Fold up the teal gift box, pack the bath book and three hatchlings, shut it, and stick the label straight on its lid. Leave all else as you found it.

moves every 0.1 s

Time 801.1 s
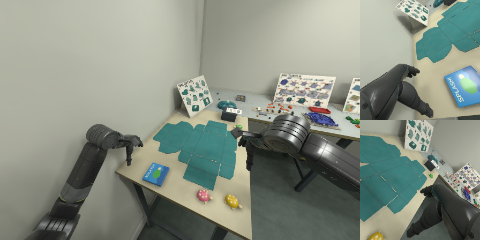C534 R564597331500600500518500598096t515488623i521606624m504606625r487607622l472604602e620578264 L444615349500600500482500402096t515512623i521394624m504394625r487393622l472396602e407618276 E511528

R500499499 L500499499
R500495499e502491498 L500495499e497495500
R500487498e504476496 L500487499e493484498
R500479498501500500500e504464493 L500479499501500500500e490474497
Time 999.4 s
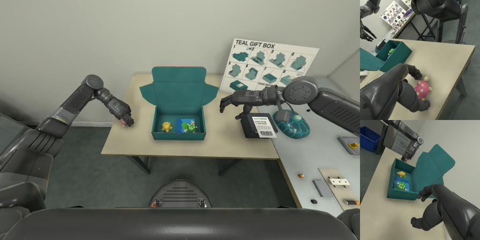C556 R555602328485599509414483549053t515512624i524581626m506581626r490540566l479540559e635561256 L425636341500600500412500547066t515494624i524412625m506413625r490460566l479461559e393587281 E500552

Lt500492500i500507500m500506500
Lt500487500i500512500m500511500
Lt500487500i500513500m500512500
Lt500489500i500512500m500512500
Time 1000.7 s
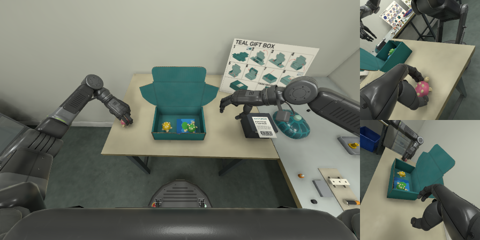C556 R555602328485599509414483549053t515512624i524581626m506581626r490540566l479540559e635561256 L425636341500600500412500547043t515483624i524428625m506422626r490459561l478460555e392587281 E500552

L500473499t501488498i499503500m500509498r500499498l500499498
L503464498500499500500t501487498i499504500m500510498r499499498l500499498
L509463496500496499500t501486497m500511497r499499498
L522466491500491500500e491493495
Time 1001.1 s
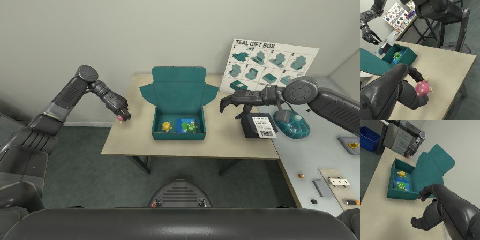C556 R555602328485599509414483549053t515512624i524581626m506581626r490540566l479540559e635561256 L427623340500600500411500545042t515482624i523429625m506421626r490458558l478459553e390584281 E500552

L535472485500486500500t501486498i500505499r500499498l500500498e490497491
L544476482500483500500
L547478482500482499500
L550482485500483499500
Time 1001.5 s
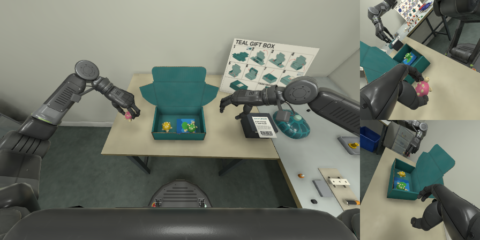C556 R555602328485599509414483549053t515512624i524581626m506581626r490540566l479540559e635561256 L443613334499600500403499524042t515482624i524429625m507422626r490457556l478458551e387584278 E500552

L552486489499484499500
L554491495499486499500
L555494501500488499500
L555496504501489499500
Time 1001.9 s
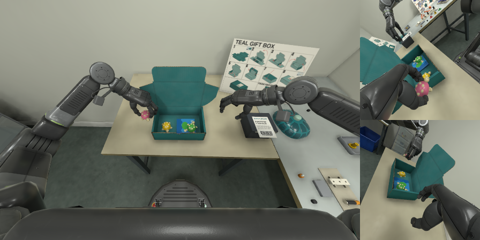C556 R555602328485599509414483549053t515512624i524581626m506581626r490540566l479540559e635561256 L465609332500600500400500504042t515482624i524429625m507422626r490457556l478459551e393587283 E500552

L555497504500489500500
L553497504500489500500
L554498504500489500500
R499499499 L553498505501489499500
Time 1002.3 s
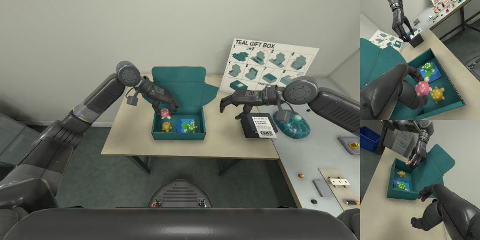C556 R555602328485599509414483549053t515512624i524581626m506581626r490540566l479540559e635561256 L488608334499600499401499488042t515482624i524429625m507422626r490457556l478459551e407589292 E500552

L550498504501489499500
L532498502
L511498500
hold
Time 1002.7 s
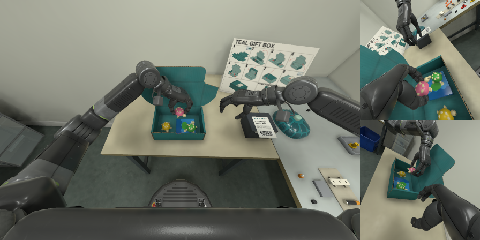C556 R555602328485599509414483549053t515512624i524581626m506581626r490540566l479540559e635561256 L502608335500600500402500479042t515482624i524429625m507421626r490457556l478459551e416590297 E500552

hold
hold
hold
L499499499
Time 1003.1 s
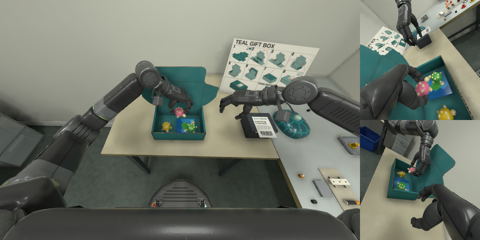C556 R555602328485599509414483549053t515512624i524581626m506581626r490540566l479540559e635561256 L502608335500600500402500479042t515482624i524429625m507421626r490457556l478459551e416590297 E500552

L498499499
hold
hold
hold
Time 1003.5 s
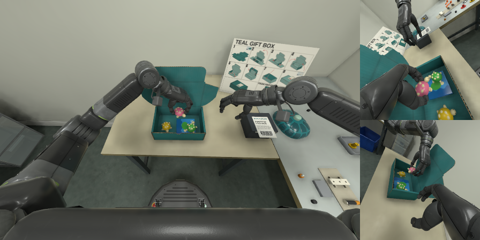C556 R555602328485599509414483549053t515512624i524581626m506581626r490540566l479540559e635561256 L501608335500600500402500479042t515482624i524429625m507421626r490457556l478459551e416590297 E500552

L496513500
L494527502
L495536501
L497536500
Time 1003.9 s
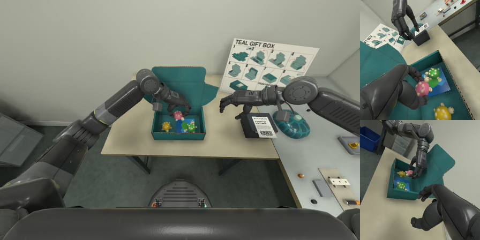C556 R555602328485599509414483549053t515512624i524581626m506581626r490540566l479540559e635561256 L500617336500600500402500479042t515482624i524429625m507421626r490457556l478459551e415594293 E500552

L499533499
L499528500
L500521499i499503500m499512497r500500499
L499515499
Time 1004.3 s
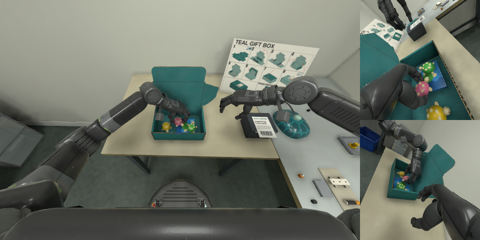C556 R555602328485599509414483549053t515512624i524581626m506581626r490540566l479540559e635561256 L500630336500600500402500479042t515482624i524429625m506422626r490457556l478459551e415599290 E500552

L499507499
hold
L499500499
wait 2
Lt500493499i500502499m500506498
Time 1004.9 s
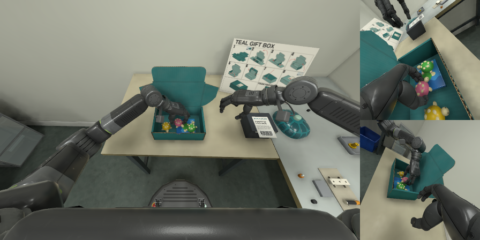C556 R555602328485599509414483549053t515512624i524581626m506581626r490540566l479540559e635561256 L500632336500600500402500479042t515482624i523429625m506422626r490457556l478459551e415600289 E500552

Lt500499500i500499500m500500501
L499499499t500501500m500499500
Lt500501500i500498500m500498500
Lt500502500i500498500m500497500
Lt500503500i500497500m500497500
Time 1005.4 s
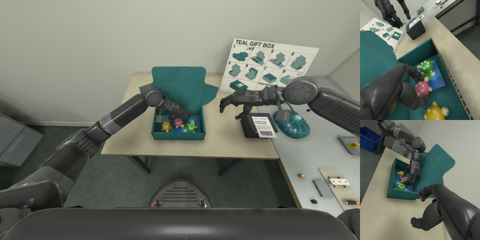C556 R555602328485599509414483549053t515512624i524581626m506581626r490540566l479540559e635561256 L500632336500600500402500479047t515485624i524426625m506419626r490457556l478459551e415600289 E500552

L499499500t500504500i500492500m500496500r500501504l500501503
Li500493500m500498499
Lt500501500m500501499r500502507l501502506
Lm501503500l501501504
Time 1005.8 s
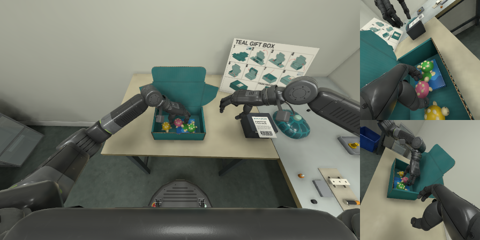C556 R555602328485599509414483549053t515512624i524581626m506581626r490540566l479540559e635561256 L500632336500600500402500479055t515488624i524419625m506417625r490459562l478461556e415600289 E500552

L499495499r500499503l500500503
L499488499r500500502l500500502
L499478499r500500502
L499468500r500501502
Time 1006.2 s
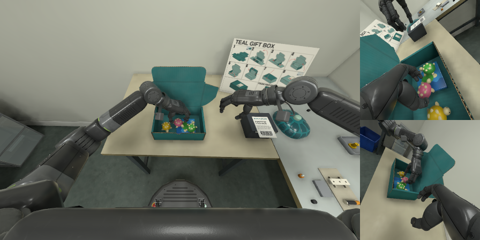C556 R555602328485599509414483549053t515512624i524581626m506581626r490540566l479540559e635561256 L500626336500600500402500479054t515488624i524419625m507419626r490459565l478461558e415598290 E500552

L497457500l501500501e497480514
L494451498500501499500
L481455494500501497500
L463469488501502494500
